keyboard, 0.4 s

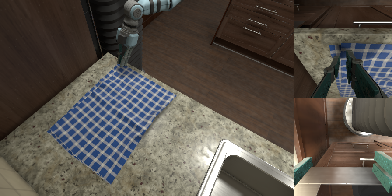R -544 646 1010, 0 100 0, 82 0 -57, 120. L -102 572 565, -26 91 -32, 82 3 -57, 14. Camera 1527, 3 85 53, 100 -3 0

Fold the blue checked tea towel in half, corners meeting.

L> a1 f2 w3
